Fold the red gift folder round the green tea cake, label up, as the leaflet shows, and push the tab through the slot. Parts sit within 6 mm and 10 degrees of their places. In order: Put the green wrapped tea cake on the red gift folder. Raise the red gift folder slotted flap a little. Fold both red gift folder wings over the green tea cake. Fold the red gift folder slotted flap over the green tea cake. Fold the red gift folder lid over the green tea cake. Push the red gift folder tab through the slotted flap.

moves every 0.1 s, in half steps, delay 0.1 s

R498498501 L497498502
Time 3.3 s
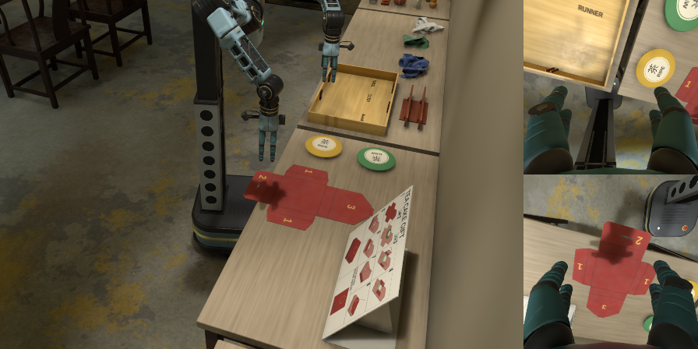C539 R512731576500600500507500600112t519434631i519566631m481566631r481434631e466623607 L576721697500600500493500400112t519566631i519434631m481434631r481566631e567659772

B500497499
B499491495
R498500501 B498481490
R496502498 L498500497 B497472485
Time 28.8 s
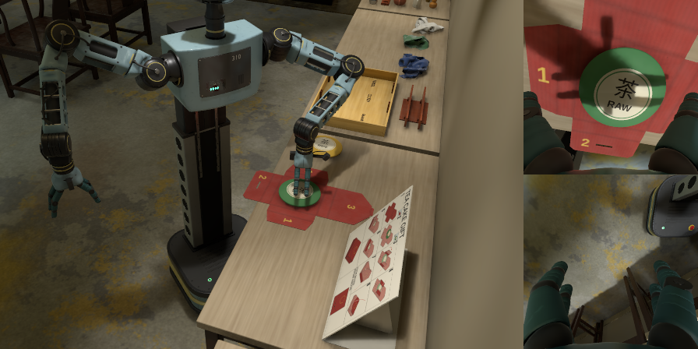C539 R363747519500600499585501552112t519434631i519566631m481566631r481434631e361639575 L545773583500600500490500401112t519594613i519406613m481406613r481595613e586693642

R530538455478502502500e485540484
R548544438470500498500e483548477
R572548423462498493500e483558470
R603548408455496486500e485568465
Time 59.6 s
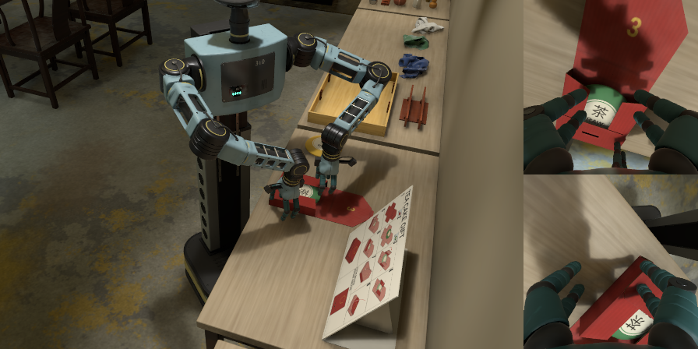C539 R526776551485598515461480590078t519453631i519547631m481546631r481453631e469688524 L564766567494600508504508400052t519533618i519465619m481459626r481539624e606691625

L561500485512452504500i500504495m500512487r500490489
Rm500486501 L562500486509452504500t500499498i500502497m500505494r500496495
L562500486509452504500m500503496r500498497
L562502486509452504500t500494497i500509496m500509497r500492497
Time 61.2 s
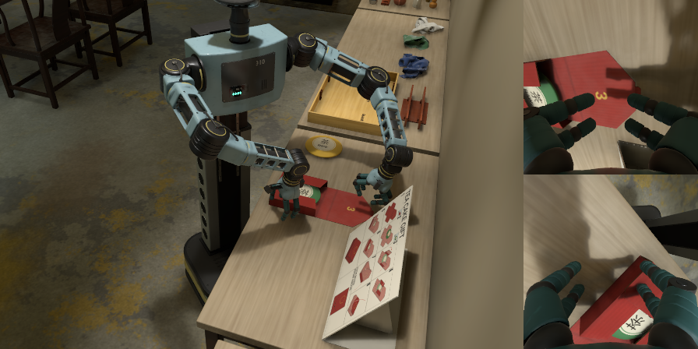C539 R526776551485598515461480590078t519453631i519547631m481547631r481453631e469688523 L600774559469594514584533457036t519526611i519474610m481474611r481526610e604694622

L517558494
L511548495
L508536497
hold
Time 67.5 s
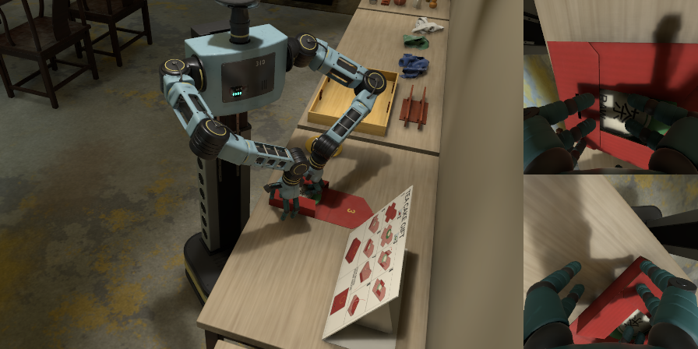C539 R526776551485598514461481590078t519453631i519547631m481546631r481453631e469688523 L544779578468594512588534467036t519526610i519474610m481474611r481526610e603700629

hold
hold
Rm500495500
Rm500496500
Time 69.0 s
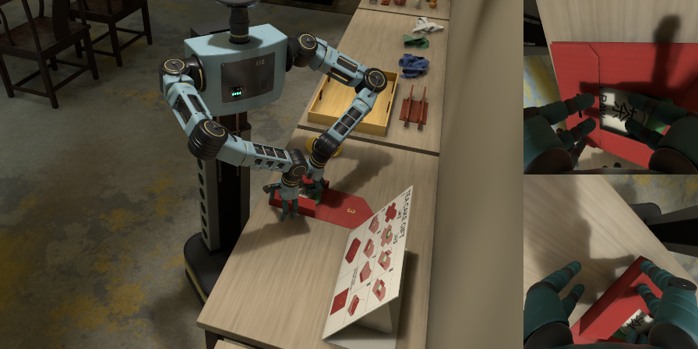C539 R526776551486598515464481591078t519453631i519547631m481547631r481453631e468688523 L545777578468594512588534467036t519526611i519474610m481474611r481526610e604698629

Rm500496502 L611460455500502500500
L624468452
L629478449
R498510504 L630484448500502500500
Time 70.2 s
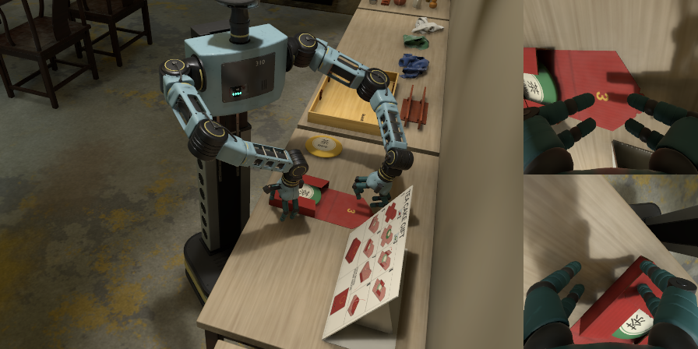C539 R526776550486598516464480591078t519453631i519547631m481548631r481453631e468688523 L600776557467593513587536465036t519526610i519474610m481474611r481526610e603695619

L512540497
hold
Rm500494502
hold
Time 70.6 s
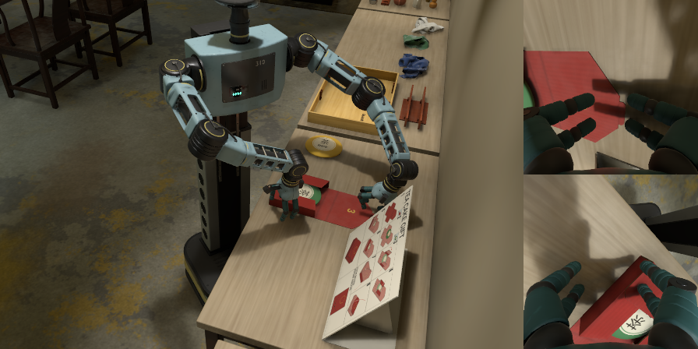C539 R526776550486598516464480591078t519453631i519547631m481548631r481453631e468688523 L604784555468594513587535464036t519526610i519474610m481474611r481526610e599699613

hold
hold
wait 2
R499510503m500494501 L493506504
L490512506
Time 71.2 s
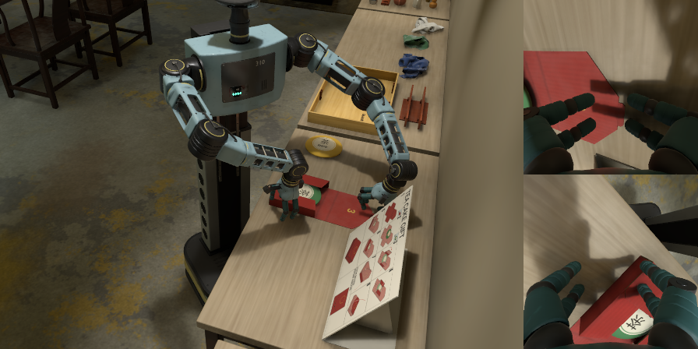C539 R526776551486598516464480591078t519453631i519547631m481547631r481453631e468688523 L604784555469594513587534464036t519526610i519474610m481474611r481526610e599699613

L485514507499500503500
L485510507
L487506506
L489502505500500500500
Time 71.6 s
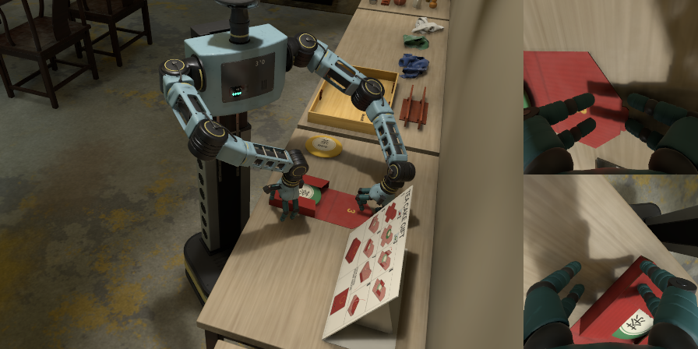C539 R526776550486598516464480591078t519453631i519547631m481548631r481453631e468688523 L603786556468594513587534464035t519526610i519474610m481474611r481526610e598700614

Rm500493501 L487498506t500501501r500501501
L487492506
Rm500492501 L487486506
L490480506
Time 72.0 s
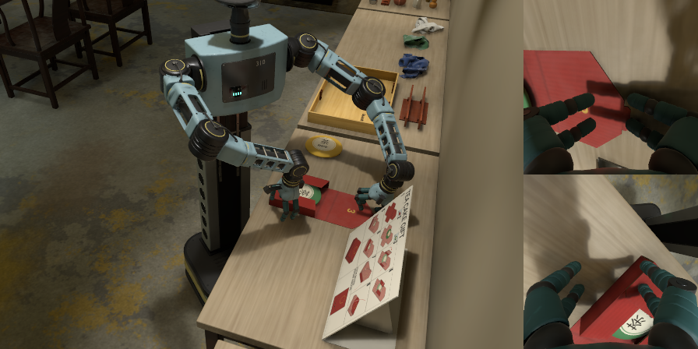C539 R526776550486598516464480591078t519453631i519547631m481548631r481453631e468688523 L602786556469594512587534464036t519526611i519474610m481474611r481528612e599700615

L490472504r500497498
Rm500491502 L490464504r500496497
L486458504r500496496
Rm500490502 L484452505r500495496
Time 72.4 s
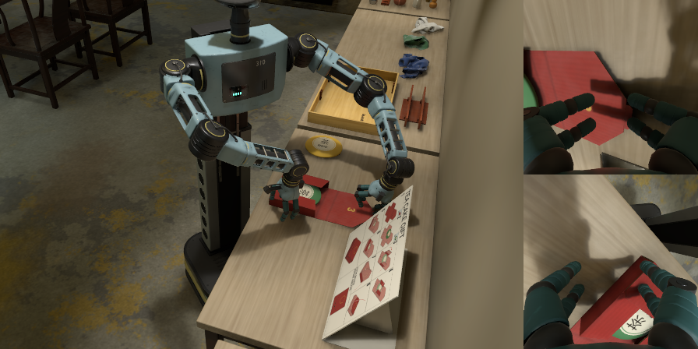C539 R526776550486598516464480591078t519453631i519547631m481549631r481453631e468688523 L602782556469594513587534464036t519527611i519474610m481474611r481529613e601698617

L479448508r500495496
L481444507r500498498
Rm500489501 L478442510r500501501
Rm500488501 L476444511
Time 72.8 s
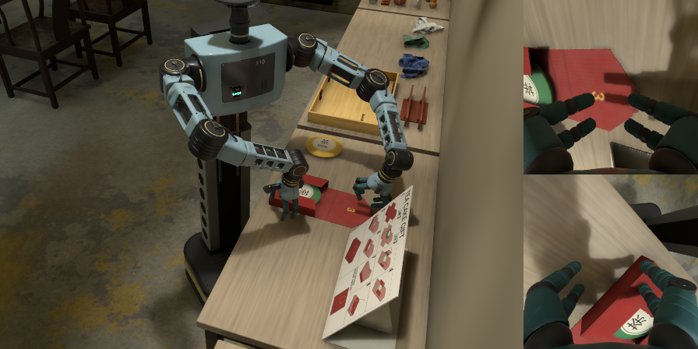C539 R526776551486598516464480591078t519453631i519547631m481549631r481453631e468688523 L599774557469594513587534464036t519527611i519474610m481474611r481525610e603695620

L473444513
L468446513
Rm500487501 L463450516
L465452515
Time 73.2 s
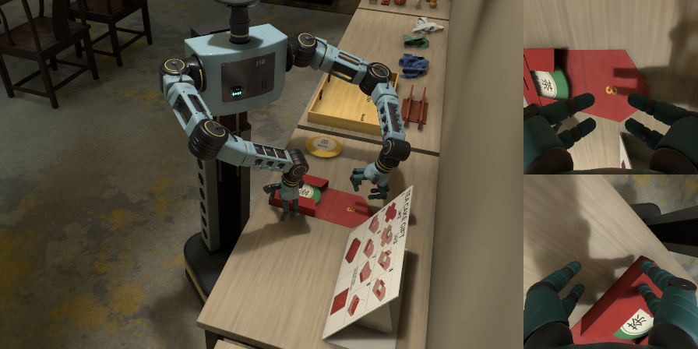C539 R526776551486598516464480591078t519453631i519547631m481549631r481453631e468688523 L595765559469594513587534464036t519527611i519474610m481474611r481526611e606691625

Rm500487501 L481458507e507478507
L508470497
Rm500486501 L539502482
L562540475
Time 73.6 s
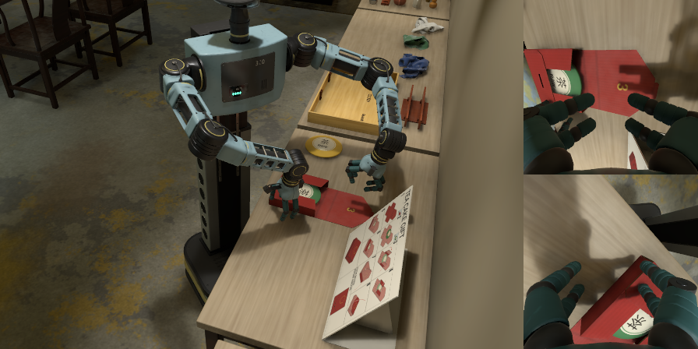C539 R526776551486598516464480591078t519453631i519547631m481548631r481453631e468688523 L592759560468594513587534464036t519527611i519474610m481474611r481526611e607688627

L567576471
Rm500486501 L562600475
L545606481
Rm500485501 L529600489
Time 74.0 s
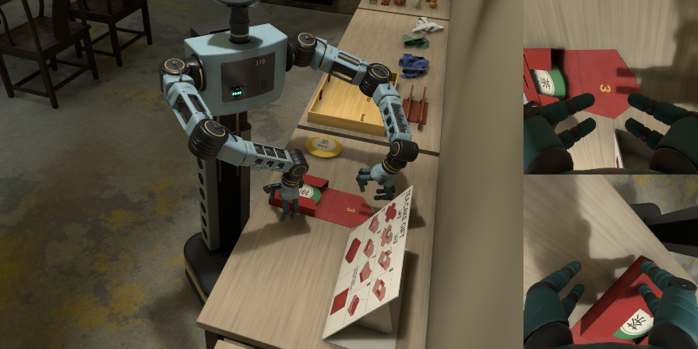C539 R526776551486598516464480591078t519453631i519547631m481548631r481453631e468688523 L602767556467593514586536464036t519527611i519474610m481474611r481526611e604691620

L510584496497500492500
L497570502496500490500
Rm500484501 L492546505496500490500
hold
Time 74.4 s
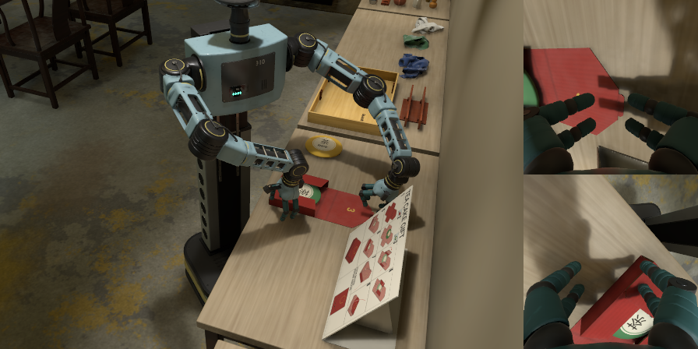C539 R526776551486598516464480591078t519453631i519547631m481548631r481453631e468688523 L605782555469594513587534464036t519527611i519474610m481474611r481526611e599698613

hold
Rm500484501
Rm500483501
hold
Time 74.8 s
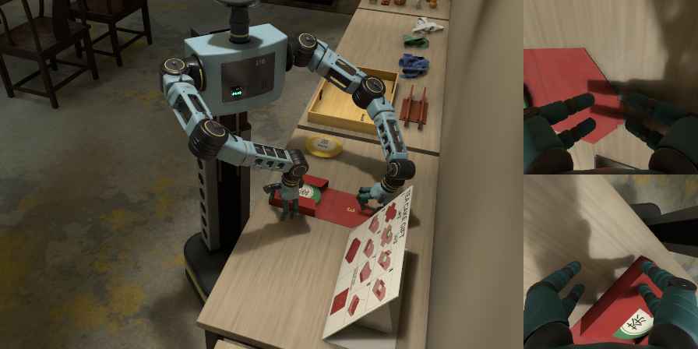C539 R526776551486598516464480591078t519453631i519547631m481548631r481453631e468688523 L604785555471595512588531464036t519527611i519474610m481474611r481526611e599699614

L498500501
L497504507499500503500
L493510512502498506500
Rm500482501 L490510514
L488510510
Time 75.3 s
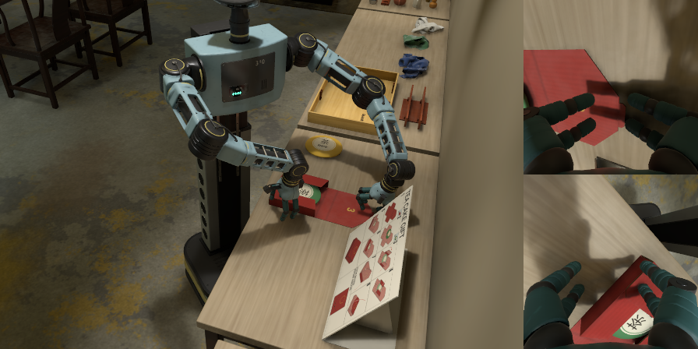C539 R526776551486598516464480591078t519453631i519547631m481548631r481453631e468688523 L604786556469594512587533464036t519527611i519474610m481474611r481526611e599699615

L487506509
Rm500482501 L487504509
L488498508
L488492508
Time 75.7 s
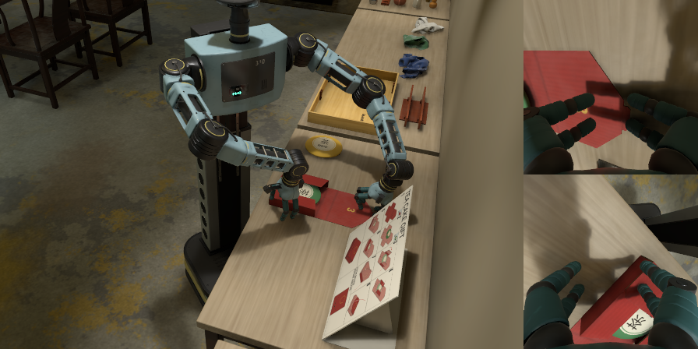C539 R526776551486598516464480591078t519453631i519547631m481548631r481453631e468688523 L602786557469594512587533465036t519526611i519474610m481474611r481527611e600699616

Rm500481501 L489486505
L489480505
L490472504r500497497
L489466505r500496496
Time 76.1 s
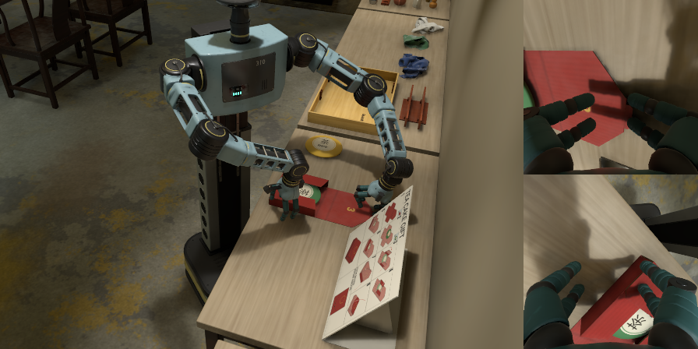C539 R526776551486598516463480591078t519453631i519547631m481548631r481453631e468688523 L602784558469594512588533465036t519527611i519474610m481474611r481530613e601698617

Rm500480500 L486460504r500495496
L484456505r500495495
L478450507r500494495
Rm500479500 L475446509r500494494
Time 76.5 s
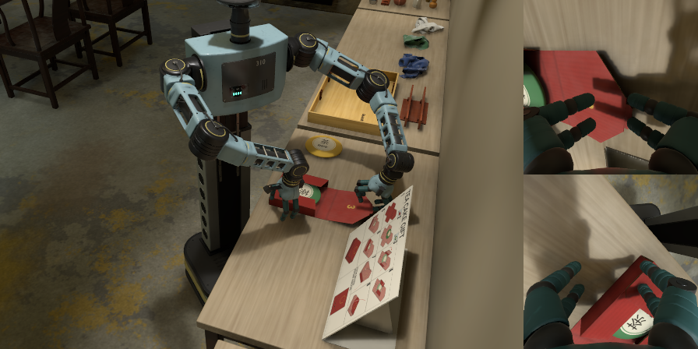C539 R526776551486598516463480591078t519453631i519547631m481548631r481453631e468688523 L601778558469594512588533465036t519527611i519474610m481474611r481529613e603696620

L469444511
L464446514r500494495
L460448516
L456450516r500497497
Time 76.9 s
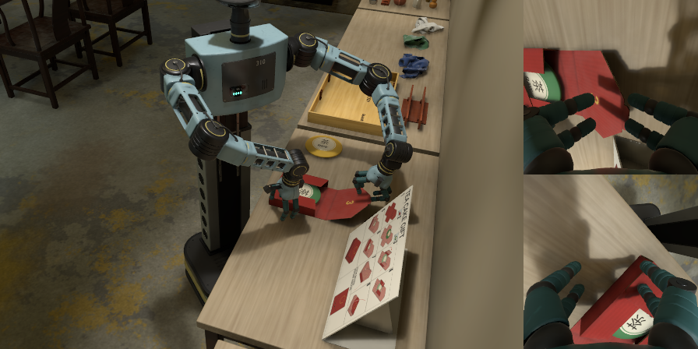C539 R526776551486598516463480591078t519453631i519547631m481548631r481453631e468688523 L599770559469595511588533465036t519527611i519474610m481474611r481525610e605692624

L454454517
L456456516r500499500
L475462509r500501502
L502474499r500502504
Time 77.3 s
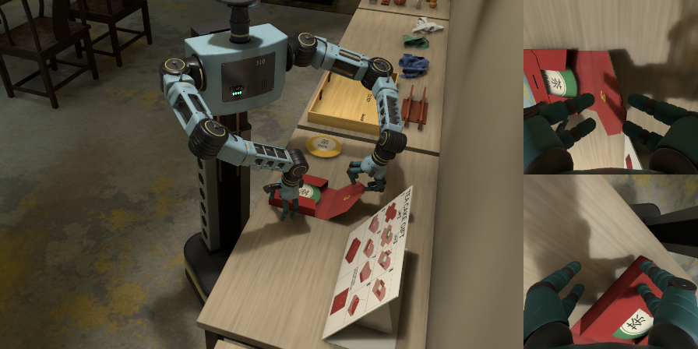C539 R526776551486598516464480591078t519453631i519547631m481547631r481453631e468688523 L592760562469594511588533465036t519527611i519474610m481474611r481522606e607689628

L537504484r500503504
Rm500479501 L561538473r500503503
L569574470
L561598473
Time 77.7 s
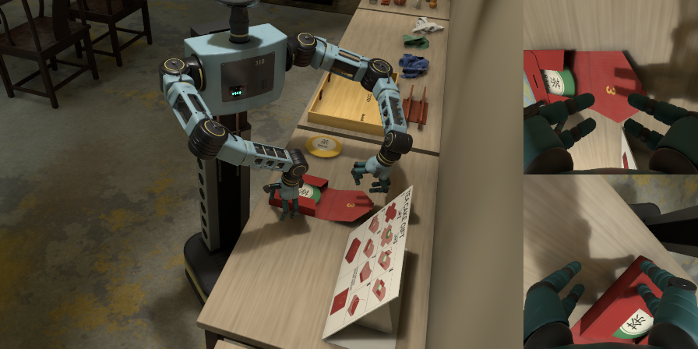C539 R526776551486598516464480591078t519453631i519547631m481547631r481453631e468688523 L598762559468594513587534465036t519527611i519474610m481474611r481525610e607689626

L545606481
L529600489
L510586496498500494500
L497568502496500490500
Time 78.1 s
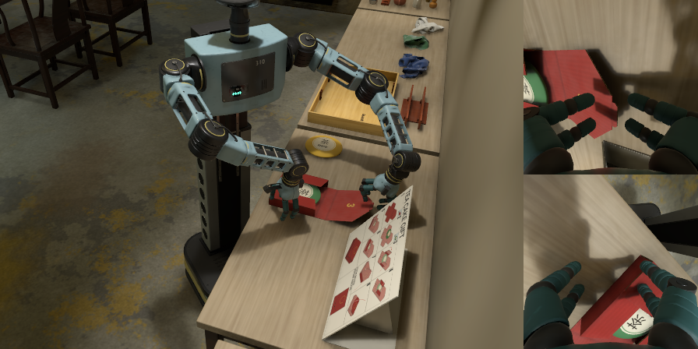C539 R526776551486598516464480591078t519453631i519547631m481548631r481453631e468688523 L605776556467594513587535465036t519527611i519474610m481474611r481526610e602696617

L492544503
L494524502496500493500
hold
Rm500479500
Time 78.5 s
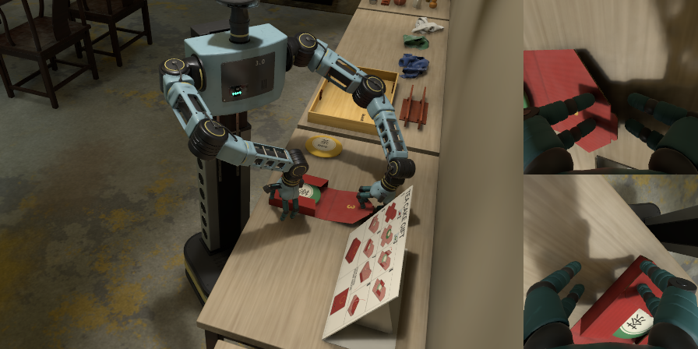C539 R526776551486598516464480591078t519453631i519547631m481547631r481453631e468688523 L604785556471595511588531464036t519527611i519474610m481474611r481526610e600699616

L498500501
L498500501
hold
hold
hold
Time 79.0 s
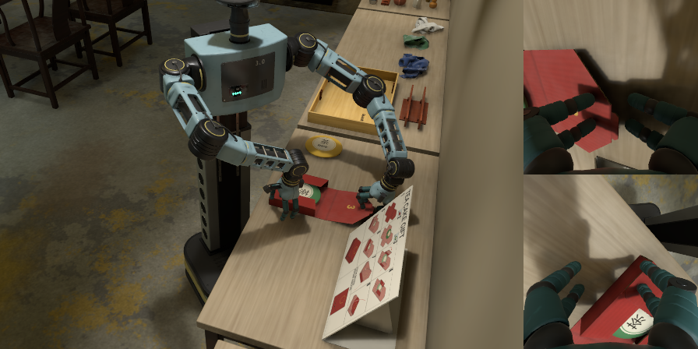C539 R526776551486598516464480591078t519453631i519547631m481547631r481453631e468688523 L604785557472595511588531464036t519527611i519474610m481474611r481526610e600699616

Rm500479499 L500500500
hold
L500502500
hold
Rm500479500
L500500500
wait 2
L490496506498498494500
L480494513496498486500
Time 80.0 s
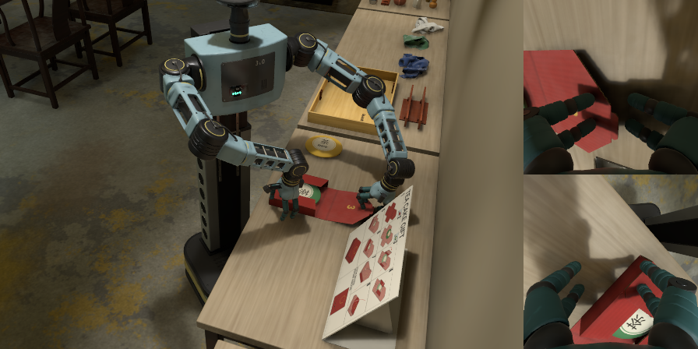C539 R526776551486598516464480591078t519453631i519547631m481547631r481453631e468688523 L604785557471595511588531464036t519527611i519474610m481474611r481526610e600699616

L480492513494498480500
L485490510491498475500
L492490503490500473500
L496490500489500471500
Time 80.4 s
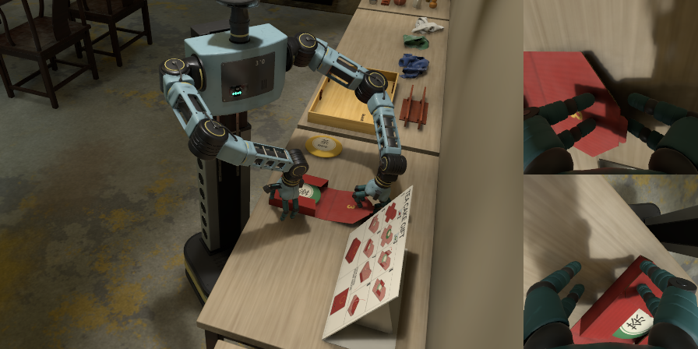C539 R526776551486598516464480591078t519453631i519547631m481547631r481453631e468688523 L602784558479597509591523464036t519527611i519474610m481473611r481526610e603697621

L497492499487500468500
Rm500479501 L497492499486500466500
L496492500485500462500e509484518
L494492502485500462500e508486512
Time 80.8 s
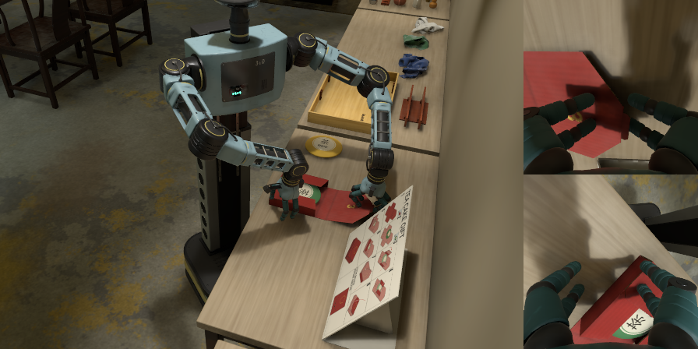C539 R526776551486598516464480591078t519453631i519547631m481547631r481453631e468688523 L602783558497600501593503464036t519527611i519474610m481474610r481527612e605694626

L492496503487500468500
L488502503490500478500i500499501r500498498
L486508504496500490500
L484516505501500502500
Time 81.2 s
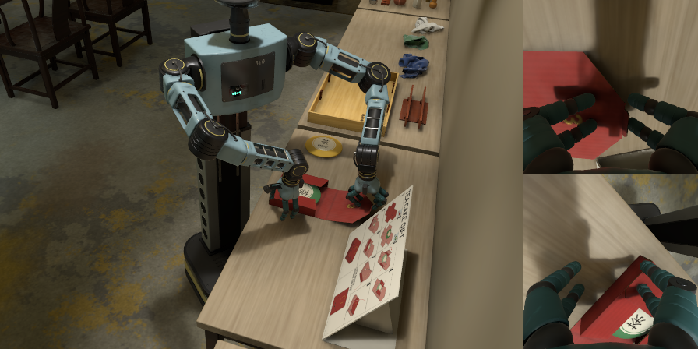C539 R526776551486598516464480591078t519453631i519547631m481547631r481453631e468688523 L602782558515599494592484464036t519527611i519475610m481475610r481528612e606693628

L486526504507502515500m500497502r500497497
Rm500479500 L490530504511502524500i500498502
L498510501508502521500i500498502m500497502
L508486497505500516500i500499500r500497497
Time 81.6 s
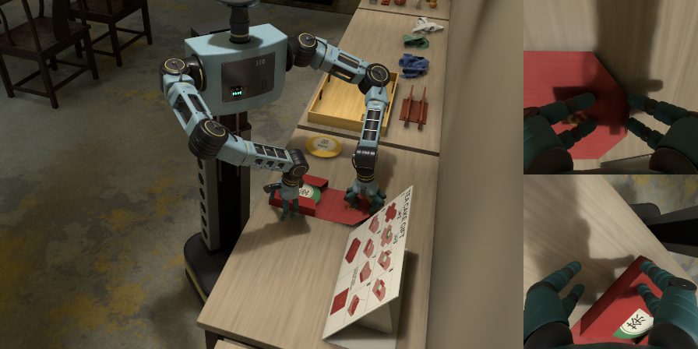C539 R526776551486598516464480591078t519453631i519547631m481547631r481453631e468688523 L600784559513599496592487464036t519527611i519474610m481474610r481528612e605694627

L521474492506500517500m500499500
L527480490510500527500i500501499m500501499
L520500490515500538500
L507516496518500543500r500501501
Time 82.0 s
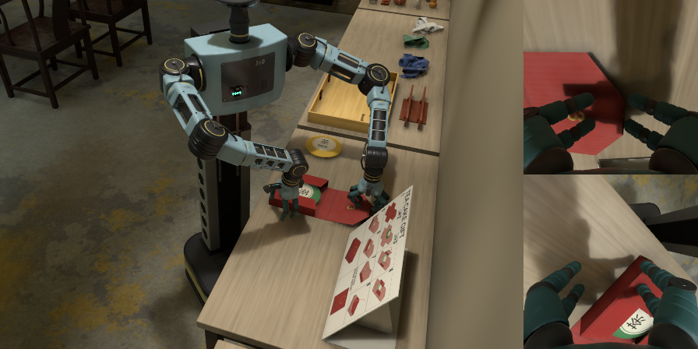C539 R526776551486598516464480591078t519453631i519547631m481547631r481453631e468688523 L602783558500600500593500463037t519527611i519473611m481473611r481525609e605693626

L483518504517500546500r500502502
L467506512516500544500
L461474513512500533500
L460444516t500501501i500498501m500499501r500502502
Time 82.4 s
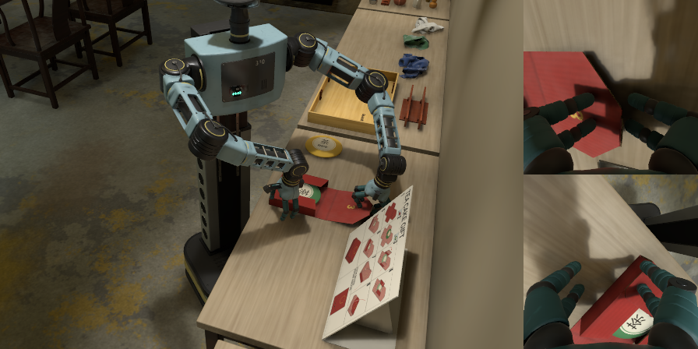C539 R526776551486598516464480591078t519453631i519547631m481547631r481453631e468688523 L601785558476597510590526465037t519527611i519474611m481474611r481526610e602697620

L460428516505500516500
L459426517506500517500
Rm500480500 L459430517508500521500i500499501m500499501
L456432516510500522500t500507505i500492506m500492506r500508506
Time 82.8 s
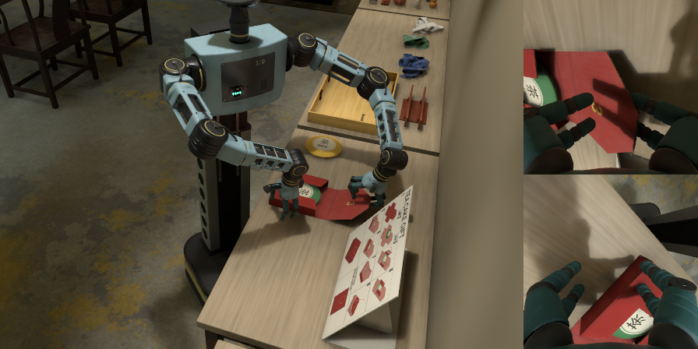C539 R526776551486598516464480591078t519453631i519547631m481547631r481453631e468688523 L595777561467593513587536466039t519528612i519473611m481473611r481527612e604694623

L452436519511500524500t500511512i500487513m500487513r500513513
L451438520511500524500r500511512
L449440521511500524500t500507508r500508509
L446442520512500526500t500505506i500495507m500495507r500505507
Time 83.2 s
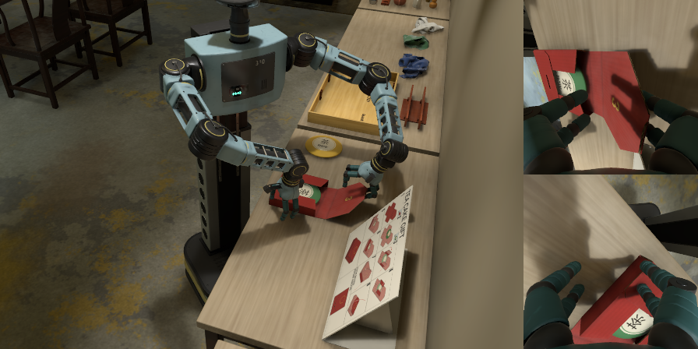C539 R526776551486598516464480591078t519453631i519547631m481547631r481453631e468688523 L587765564455587518581549468059t519538622i519462622m481462622r481538622e606692626

L441448523513500532500t500514508i500487507m500486507r500513507
L436456527516500537500t500509508i500494506m500494506r500505505
L428464529515500535500t500519504i500485504m500485504r500515503
L422472531511502529500t500518499i500482501m500482501r500521500
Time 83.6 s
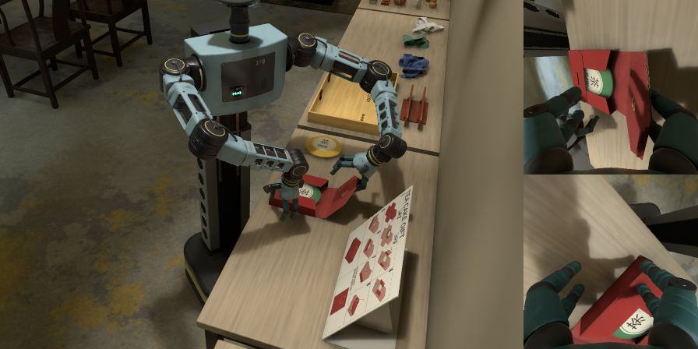C539 R526776551486598516464480591078t519453631i519547631m481547631r481453631e468688523 L578756567442578523573563472083t519551631i519452630m481452630r481550630e606691628

L416480532506502513500t500513499r500522499
R499510498494502502500 L413486534500500500500t500505499i500490500m500490500r500516498
R498512497499504503500 L408490538493500485500i500496500r500505499
R498514497506504506500 L402498539489500476500r500496501e508482528
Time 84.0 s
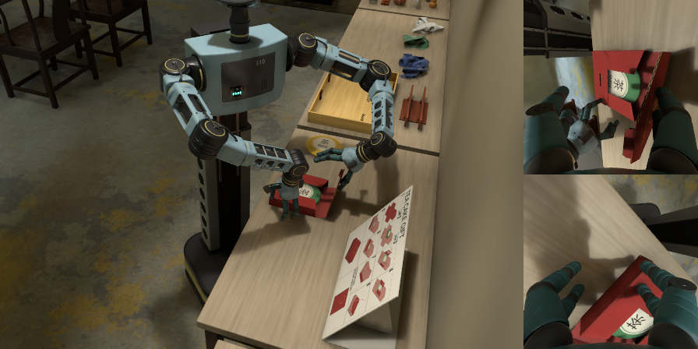C539 R526776551486598516464480591078t519453631i519547631m481547631r481453631e468688523 L567753572434571526566571474112t519568631i519436631m481436631r481570630e607692631

R498514497513504509500m500481500 L398508541488500470500r500493502
R496514498515504509500 L397516540487500468500t500497501r500494502
R494512499 L397524540487500468500
R491508501 L401530537486500466500t500497501r500497501
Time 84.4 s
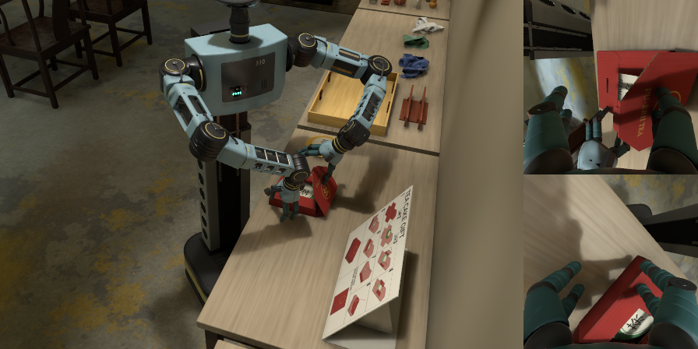C539 R526777551482595524466471589078t519453631i519547631m481546631r481453631e468691524 L550754578447582522576558470112t519567631i519434631m481434631r481569631e608690635

R487506501 L408536535485500469500
R485506502m500483499 L420540530486500471500r500497500
R482506502 L433540526488500474500
R482508502m500486500 L443538522489500476500t500499500
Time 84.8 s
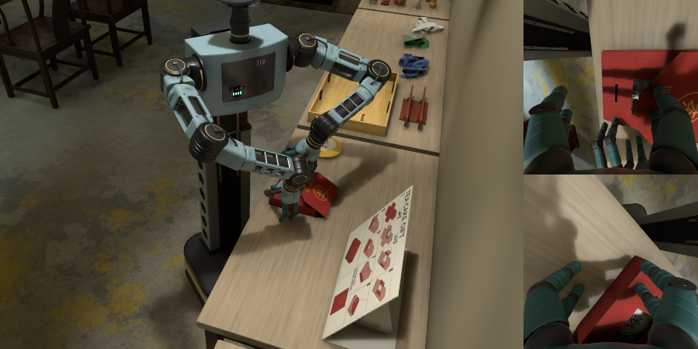C539 R525778552481594527467468589078t519453631i519547631m481543631r481453631e468692524 L536759584463591515585540467112t519566631i519434631m481434631r481567631e606693631

R485508502m500488500 L452538519493500481500r500494502
R487508501m500490500 L462536515495500489500t500493503r500490504
Rm500492501 L471530511t500488505r500486506
Rm500493501 Lt499485507r500482508
